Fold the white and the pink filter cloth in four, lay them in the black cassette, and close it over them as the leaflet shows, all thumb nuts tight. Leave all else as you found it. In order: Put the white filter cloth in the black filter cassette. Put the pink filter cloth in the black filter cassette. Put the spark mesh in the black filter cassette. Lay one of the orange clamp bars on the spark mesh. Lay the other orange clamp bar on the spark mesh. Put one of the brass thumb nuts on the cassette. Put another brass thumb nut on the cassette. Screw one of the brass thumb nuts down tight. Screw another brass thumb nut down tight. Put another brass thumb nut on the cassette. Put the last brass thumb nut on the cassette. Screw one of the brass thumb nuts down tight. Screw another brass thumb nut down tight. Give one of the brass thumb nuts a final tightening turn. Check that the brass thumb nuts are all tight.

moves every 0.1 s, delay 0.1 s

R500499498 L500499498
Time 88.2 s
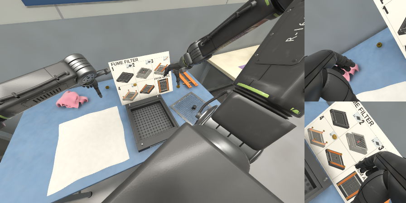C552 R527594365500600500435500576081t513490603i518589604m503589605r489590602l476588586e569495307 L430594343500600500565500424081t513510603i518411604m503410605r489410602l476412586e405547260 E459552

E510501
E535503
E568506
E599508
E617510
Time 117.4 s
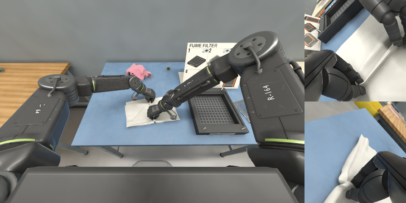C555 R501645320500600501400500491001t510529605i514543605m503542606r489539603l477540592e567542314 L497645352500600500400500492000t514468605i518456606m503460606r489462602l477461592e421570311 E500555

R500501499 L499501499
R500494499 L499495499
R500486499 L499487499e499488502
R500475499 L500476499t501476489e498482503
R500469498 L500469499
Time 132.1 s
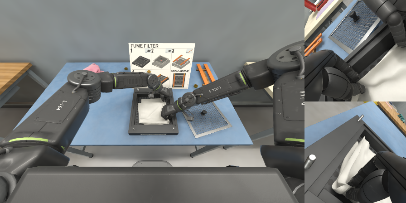C555 R520642319500600500400500501000t510529605i516541605m503542606r489539603l477540592e590542305 L521642351500600500400500500000t514466605i517454606m504461606r489462602l477461592e441570315 E500555

L500500499
Rt504520493i501490496 Lm500506497l500499500
R500500499t503512496i501498499m500501499r500505500l498505501 L500499499t500490496i501504498m500498499r499493501l499495501
Rt502496499i501512501m500512500r499514501l497517502 Lt499507499i501490500m500482502r499485501l498481502
Rt502485500i500521501m500523501r499522500l499523501 Lt498519500i501483500m500479500r500477501l500476500
R499499499t502482500i499522499m500519499r500522500l502521499 Lt498522500i500482499m501480499r500480500
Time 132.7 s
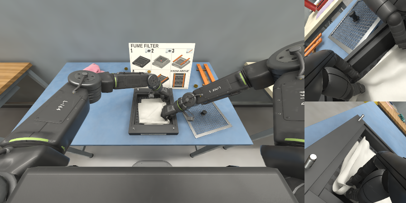C555 R521642319500600500400500501002t511530604i518544606m503546606r489545603l475545593e590542305 L521642351500600500400500500000t514466604i518452606m503456606r488456603l475454593e441570315 E500555

Rm500512499r501513499 Lt499516500m500484499r501488499l502492499
Ri499507499r501506499l502506498 Lt500506499i500495499m500482500r501492499l501495499
Rm500501500 L504499498m500483501r501493499
Rt500495500l500501500 Lm500482501r501494500
Rt500494500i500499500 Lm500482501r500494500
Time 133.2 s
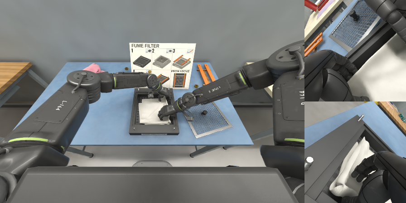C555 R521642319500600500400500501037t513516604i517566605m503565605r489565602l477567591e590542305 L520642352500600500400500500035t513486604i518435605m504442603r490436602l477434592e442570314 E500555

R503499499t500494500 Lm500482501l500499500
R503497499t500494500 L505497498m500482501
R503492499t500494500 L506492498m500482502
R503481499 L505481498m500483502
R502469500 L504469497m500483501r500501500
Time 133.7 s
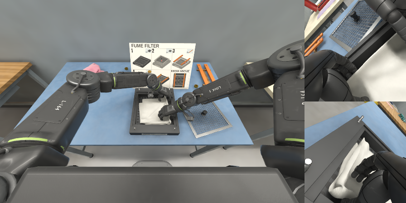C555 R521641318500600500400500501040t513512604i517565605m503565605r489566602l477567592e590540305 L520641352500600500400500500038t513486604i518435605m504436604r490432602l477433592e441569315 E500555

R501459499 L500458496m500484501r500502500
R501454499t500502500 L492454495500499501500m500496500r500503500
R503457498t500503500e512473483 L476457490500493500500m500510500e469463498
R505463499500501500500t500504500e515480482 L460466484500486500500m500513500e455458493
R508471499500503500500e516487483 L444475478500480500500m500511500e444454486
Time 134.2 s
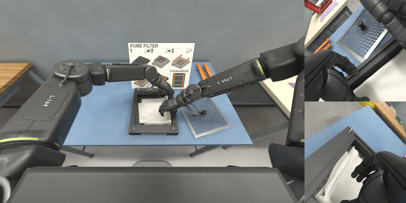C555 R521625319499600500400499501041t513512604i517565605m503565605r489566602l477567592e593528299 L516626350500600501400500496043t512486604i518435605m504427605r490434602l477433592e431556315 E500555

R510477499500503500500e517492483 L434482473499477500500e438453479
R512480499500503499500e517495484 L428486470499475500500e437458471
R512482499500503499500e517496484 L426488468498475499500e433473463
R512482500500504500500e516497484 L426489468498475499500e429492455
R512483500500504500500e516497484 L426489468499474499500e428503448
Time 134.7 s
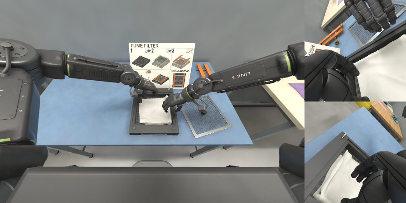C555 R526616319500600500400500505039t513514604i517565605m503565605r489566602l477567592e600525292 L491619341500600501406500465039t512486604i518435605m504435605r490434602l477433592e405541303 E500555

R512482499500504500500e516498483 L425489469499474500500
R512483499e515498484 L429490471500475500500
R509488499500502499500e510499489 L449492478499482501500
Re505500495 L471496486
L488498494499495501500
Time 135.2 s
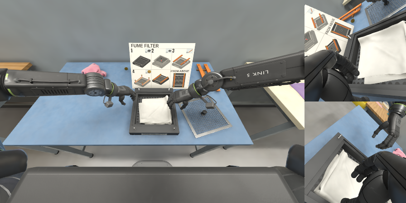C555 R530610319500600500400500509039t513514604i517565605m503565605r489566602l477567592e605524287 L465615331501600501421501438039t512486604i518435605m504435605r490434602l477433592e384544284 E500555

L496500498
hold
R500499499
hold
R498498499500500502500
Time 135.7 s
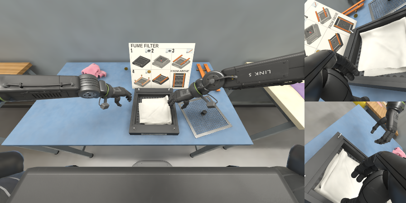C555 R531610319500600500400500510039t513514604i517565605m503565605r489566602l477567592e605524286 L463615330500600500423500436039t512486604i518435605m504435605r490434602l477433592e383544282 E500555

R495496500501501505500e501503500
R489492502502502509500e503504499
R483487505503503513500e504506499
R478482509505505518500e507510498
R477478515507508521500e509513497
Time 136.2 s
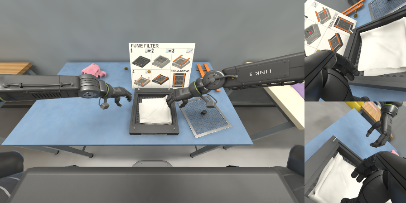C555 R527608320493600502401492511039t513514604i517565605m503565605r489566602l477567592e606525286 L463615330500600500423500436039t512486604i518435605m504435605r490434602l477433592e383544282 E500555

R479475522510512522500e511516496
R485474529512516521500e512518495
R493476536512521518500e513520494
R504481539511525513500e513521493
R516489539509527506500e514522491
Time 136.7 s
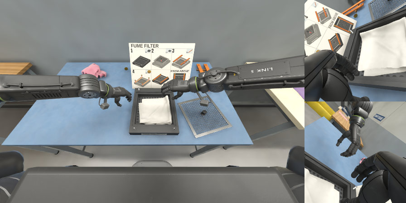C555 R519599330467593517410464523039t513514604i517565605m503565605r489566602l477567592e610530285 L463615330500600500423500436039t512486604i518435605m504435605r490434602l477433592e383544282 E500555

R526499534505528499500e513522491
R534509525500526492500e514521489
R539518512494522487500e515520487
R539524499488516485500e512518488
R536526487484510484500e511517488
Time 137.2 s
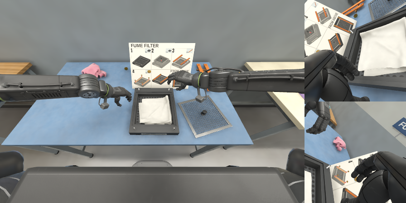C555 R528598343477592533423462551039t513514604i517565605m503565605r489566602l477567592e615538281 L463615330500600500423500436039t512486604i518435605m504435605r490434602l477433592e383544282 E500555

R530525478481504485500e510514489
R523522472481499487500e509512490
R517517470481496490500e507509492
R512512472484494493500e504506494
R508508477487494496500e504504495
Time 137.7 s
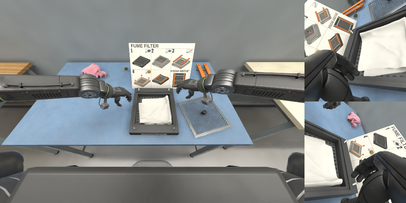C555 R541608336497599512422490562039t513514604i517565605m503565605r489566602l477567592e619544276 L463615330500600500423500436039t512486604i518435605m504435605r490434602l477433592e383544282 E500555

R504504484
R502502491495498499500
hold
R500500498
hold
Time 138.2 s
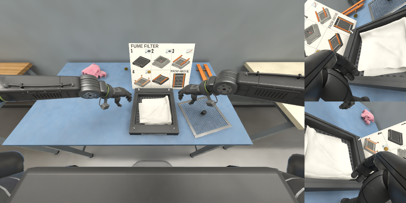C555 R543611329500600500419500558039t513514604i517565605m503565605r489566602l477567592e620545274 L463616330500600500423500436039t512486604i518435605m504435605r490434602l477433592e383544283 E500555

hold
B501502500
B503507500
B506515500
B509524500
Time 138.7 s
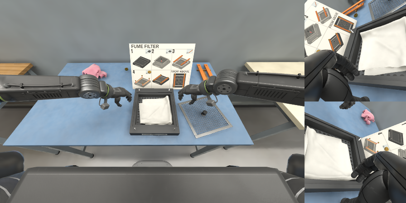C555 R542611329500600500419500558039t513514604i517565605m503565605r489566602l477567592e619545275 L463615330499600500423499436039t512486604i518435605m504435605r490434602l477433592e383544283 E500555

B512532500
B515539500
B517545501
B519551501
B521556500
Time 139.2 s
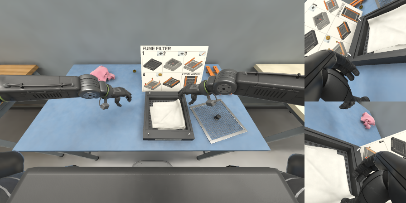C555 R542611329500600500419500558039t513514604i517565605m503565605r489566602l477567592e619545275 L463615330500600500423499436039t512486604i518435605m504435605r490434602l477433592e383544283 E500555

B523560500
B525563500
B525566500
B525567501
B525566501
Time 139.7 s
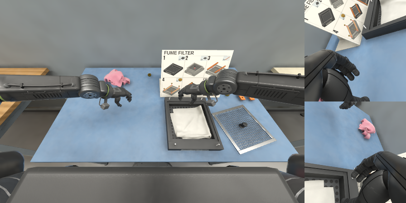C555 R543611329500600500419500558039t513514604i517565605m503565605r489566602l477567592e623545273 L463616330500600500423499436039t512486604i518435605m504435605r490434602l477433592e387544281 E500555

B525565500
B524563500
B523560500
B522556501
B520551501
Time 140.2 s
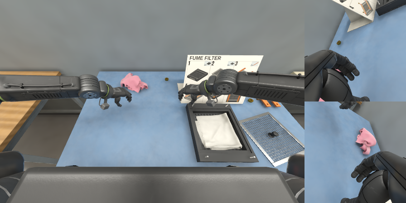C555 R543611329500600500419500558039t513514604i517565605m503565605r489566602l477567592e620545274 L463616330500600500423500436039t512486604i518435605m504435605r490434602l477433592e384544282 E500555

B517545500
B514538500
B512531500
B509523500
B506515500
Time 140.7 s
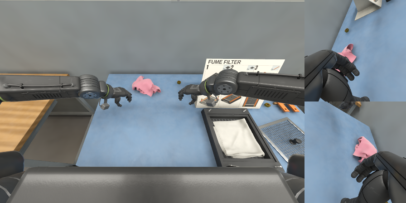C555 R543611329500600500419500558039t513514604i517565605m503565605r489566602l477567592e622545274 L463616330500600500423500436039t512486604i518435605m504435605r490434602l477433592e386544282 E500555

B503507500
hold
hold
hold
hold
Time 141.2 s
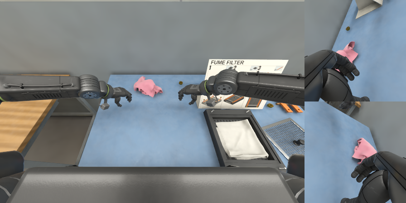C555 R543611329500600500419500558039t513514604i517565605m503565605r489566602l477567592e619545275 L463615330500600500423500436039t512486604i518435605m504435605r490434602l477433592e383544283 E500555

hold
Le498505499
Le496516497
Le495527495
Re500500501 Le493534493
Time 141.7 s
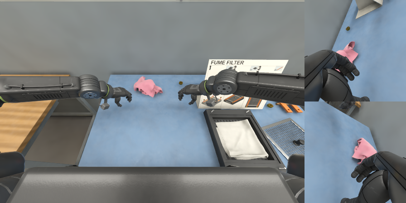C555 R543611329500600500419500558039t513514604i517565605m503565605r489566602l477567592e620545275 L463616330500600500423500436039t512486604i518435605m504435605r490434602l477433592e382548282 E500555

Le495536492
Le497537492
Le498536492
Le500537492
Le501536492
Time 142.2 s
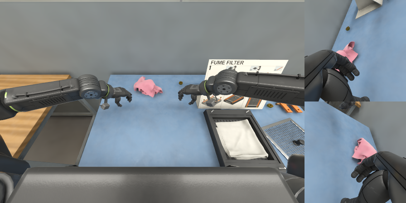C555 R543611329500600500419500558039t513514604i517565605m503565605r489566602l477567592e620546275 L463616330500600499423499436039t512486604i518435605m504435605r490434602l477433592e381562278 E500555

Le503537492
Le504536492
L503501500502497499500t500503501i500497501m500497500r500497500l500497500e507538493
L518507509509485498500t500505501i500495501m500495500r500495500l500495500e516545501
L537514518518471495500i500496500
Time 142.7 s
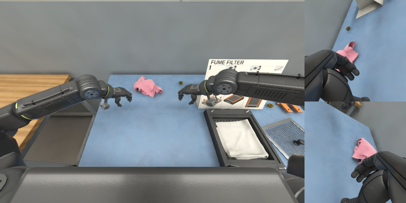C555 R543611329500600500419500558039t513514604i517565605m503565605r489566602l477567592e620546275 L464616331500600502425501433044t512489605i518432606m504432605r490432602l477430592e383577276 E500555

L553518526526459492500
L563518530531453489500
L568516531534451487500e597593508
L569515531535450487500e625602481
L564517529534450488500e641592460
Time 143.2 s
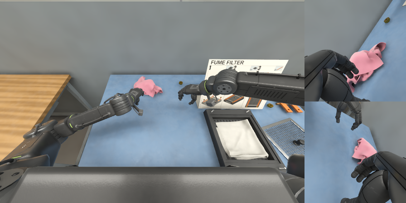C555 R543611329500600500419500558039t513514604i517565605m503565605r489566602l477567592e620546274 L487624344500592538476537410049t513491605i518430605m504430605r490430602l477428592e411608280 E500555

L556520527531452490500e643567450
L540524524523465494500e614537458
L526526524e575515476
L511528526507492500500
L502528527
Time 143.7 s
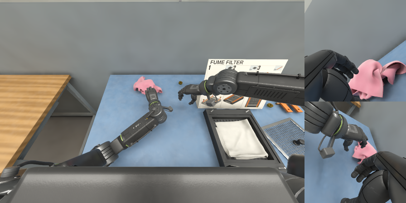C555 R542611329500600500419500558039t513514604i517565605m503565605r489566602l477567592e619546275 L500632355486580559518560422049t513491605i518430605m504430605r490430602l477428592e447625267 E500555

L499520520
hold
L501502504
hold
hold
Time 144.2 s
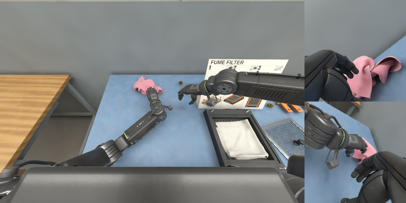C555 R543611329500600500419500558039t513514604i517565605m503565605r489566602l477567592e619546275 L501638361485579560518562423049t512491605i518430605m504430605r490430602l477428592e452625268 E500555

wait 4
L499499500
hold
hold
hold
L499499499
hold
hold
L498503501
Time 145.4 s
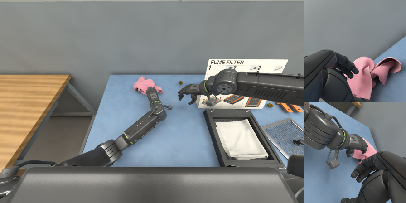C555 R543611329500600500419500558039t513514604i517565605m503565605r489566602l477567592e619546275 L501638362485579560518562423049t512491605i518430605m504430605r490430602l477428592e452625269 E500555

L498507503
L497507506
L497506509
L496503512
L495501514
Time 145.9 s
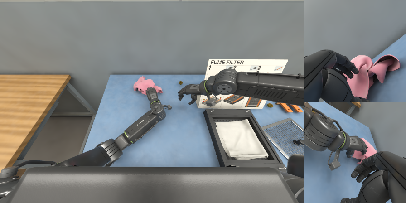C555 R543611329500600500419500558039t513514604i517565605m503565605r489566602l477567592e619546275 L500641364485579560518562423049t512491605i518430605m504430605r490430602l477428592e452624270 E500555

L495499515
L495499514
L497499510
hold
hold
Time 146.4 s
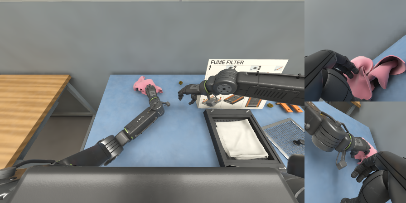C555 R543611329500600500419500558039t513514604i517565605m503565605r489566602l477567592e619545275 L499641370485579560518562423049t512491605i518430605m504430605r490430602l477428592e453623273 E500555

L499499500
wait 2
L499500498t500496500i500505500m500505500r500505500l500505500
L499501496
L500503495i500505500m500505500r500505500
L500503495t500496500i500505500m500505500r500505500l500504500
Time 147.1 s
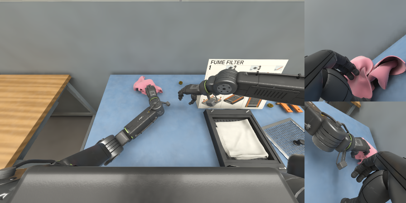C555 R543611329500600500419500558039t513514604i517565605m503565605r489566602l477567592e619546275 L499641369485579560518562423042t513488605i518434605m504434605r490434602l477432592e453623273 E500555

L500503495t500496500i500505500m500505500r500505500l500504500
L500503495t500496500i500505500m500505500r500505500l500504500
L500503494t500495500i500505500m500505500r500504500l500504500
L500503495t500495500i500505500m500505500r500504500l500504500
L500502496t500494500i500505500m500505500r500504500l500505500
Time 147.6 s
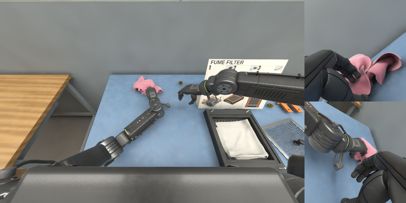C555 R543611329500600500419500558039t513514604i517565605m503565605r489566602l477567592e619546275 L499643367486579560518562423027t513481605i518442605m504442606r490441602l477439592e453623272 E500555

Lt500494500i500505500m500506500r500504500l500505500
Lt500494500i500505500m500506500r500504500l500505500
Lt500495500i500505500m500506500r500504500l500506500
Lt500494500i500505500m500506500r500504500l500506500
Lt500494500i500506500m500506500r500504500l500506500
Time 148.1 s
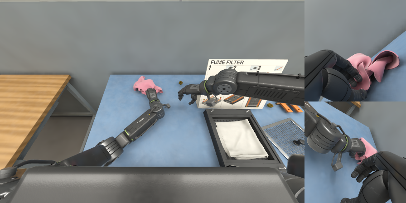C555 R543611329500600500419500558039t513514604i517565605m503565605r489566602l477567592e619546275 L499643367485579560518562423012t513474605i518449606m504450606r490447602l477446592e453623271 E500555

Lt500494500i500506500m500506500r500504500l500506500
Lt500494500i500506500m500506500r500504500l500506500
L499499499t500494499i500506499m500506499r500504500l500506500
L499498498t500493499i500506498m500506499r500504500l501506500
L499492497t500493499i500506498r500504500l501506500
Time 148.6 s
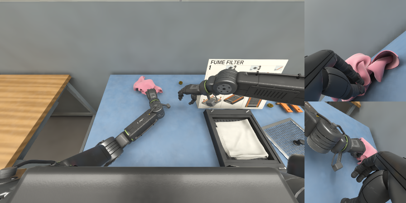C555 R543611329500600500419500558039t513514604i517565605m503565605r489566602l477567592e619546275 L499643367486579560518562423000t513466605i518457606m504459606r490453602l476455592e453623271 E500555

L499486495r500504500
L499477490t500493498i499503500m500502499r500507500e496501499
L499471485t501485494i498507497m500504497e495502497
L499466481t502478490i498511495m500506496e495502495
L499465480t503478490i498511495m501507496
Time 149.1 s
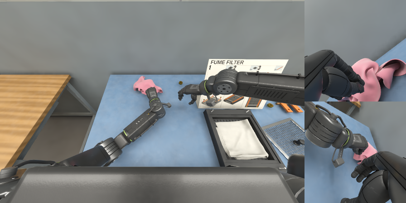C555 R543611329500600500419500558039t513514604i517565605m503565605r489566602l477567592e619546275 L499636364486579560518562423000t512464605i518459605m503460605r490461602l477460592e452624271 E500555

L499474484
Lt501500500i498498501m500499500r500499500l500499500
L499494496t500501500m498498500r500496500l500496500
hold
hold
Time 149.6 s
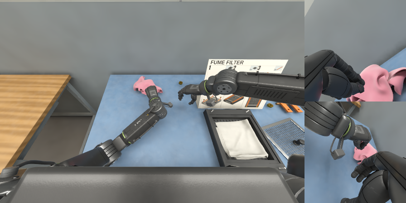C555 R543611329500600500419500558039t513514604i517565605m503565605r489566602l477567592e619546275 L499628360486579560518562423000t512465605i518457606m504459605r490459602l477459592e451625269 E500555

Lt501491497i499505498m500501499
Lt501490497i500506498
Li500505498
L499499499t502493498i500504499
Lt501495498i499502499
Lt501496499m500501500
Lt502495498
Lt502493498i500503499
Lt502495498i500502499
Lt502494498
hold
Lt502491497i499503499m500501499
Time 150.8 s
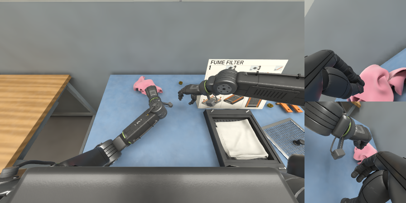C555 R543611329500600500419500558039t513514604i517565605m503565605r489566602l477567592e619546275 L499628360485579560518562423000t512464605i518459605m503459605r490458602l477457592e451625269 E500555

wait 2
Lt502491497i500505498m500502499
Lt502490497
Lt502491497
Lt502494498i499503499m500501499
Lt502498500i499500500m501500500
Lt502496499i499501500
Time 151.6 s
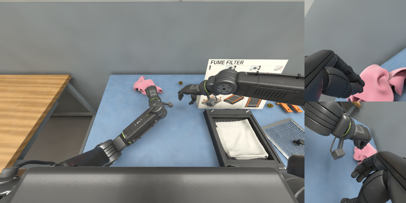C555 R543611329500600500419500558039t513514604i517565605m503565605r489566602l477567592e619546275 L499628360485579560518562423000t511464605i518458605m503459605r490458602l477457592e451625269 E500555

Lt502493498i500503499m500501500
hold
Lt502492497i500505498m500502499
Lt501495498i499504499m500501499
Lt501494498i499505498m500502499
Lt502489496i499507497m500503498
Lt502488495i499508497
Lt502489496
Lt503489496
hold
Lt502490496i499507497m501503499
Lt502491496
hold
Lt503489496i499508497
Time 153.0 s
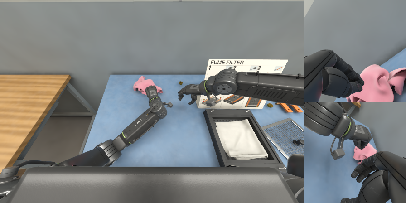C555 R543611329500600500419500558039t513514604i517565605m503565605r489566602l477567592e619546275 L499628360485579560518562423000t511462604i517457606m503458605r490458602l477457592e451625269 E500555

Lt503485494i499510496m500504498
hold
L499500499499503500500t503488495i500509497
L498501502493516504500t503495498i500505498m500500499r500498500l499497500
L498503505486532508500t502505500i500494501m500494500r500493500l499493500e458492517
L498503508481545511500t501512501i499495499m500491501r500493500l500491500e441482529
L498502508478552512500t501511500i500491500m500491500r500492500
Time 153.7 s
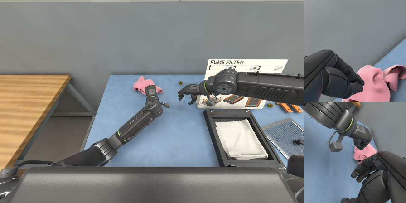C555 R542611329500600500419500558039t513514604i517565605m503565605r489566602l477567592e619546275 L499629361492583555500555417000t511464604i518456606m503455605r490454602l476452592e446624270 E500555

L498502508477555513500i500490500m501494500l500495500
L499502508477556513500t500504500i500494500
L498501509476556512500r500498500
L497501510476555512500
L497500511475554511500
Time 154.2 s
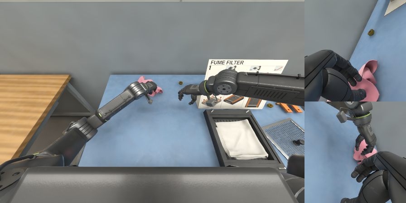C555 R543611329500600500419500558039t513514604i517565605m503565605r489566602l477567592e620546274 L500633363504597522427518434014t512474604i517447605m504447605r490447602l476446592e423604293 E500555

L498499511477552510500
L500496507483539506500
hold
hold
hold
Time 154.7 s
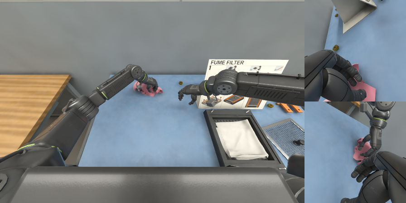C555 R543611329500600500419500558039t513514604i517565605m503565605r489566602l477567592e619546274 L500633365500600500404500473014t512474604i517447605m504447605r490447602l476446592e429592304 E500555

hold
hold
L500514501514500504500
L500526502525501507500
L500531501526501507500
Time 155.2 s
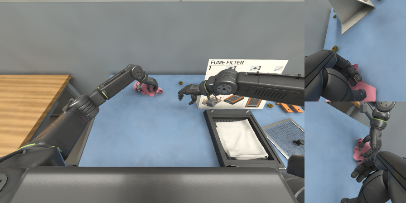C555 R543611329500600500419500558039t513514604i517565605m503565605r489566602l477567592e620546274 L500637366497599510403499475014t512474604i517447605m504447605r490447602l476446592e428593303 E500555

L500527500
L500522501
L500518501
L500513499502500500500
L500507495
